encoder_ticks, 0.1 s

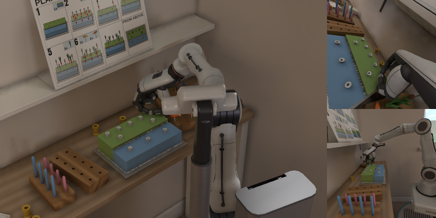R joints 16 8 97 -116 -78 118, 608 -4 77, 3 6 -100, 60 80 6, 1, tips 24 50 154, 26 81 156, 9 64 89, -14 61 79, -31 59 72. Torso joints 301. Base. Camera -924 670 1292, 74 -35 -58, -43 -90 0
2233,2142,3146,731,1162,3391,1,24,50,154,26,81,156,9,64,89,-14,61,79,-31,59,72,301,0,0,2048

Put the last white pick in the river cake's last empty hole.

2233,2142,3146,731,1162,3391,4,24,48,154,26,83,156,9,63,89,-15,61,79,-30,59,72,301,0,0,2048
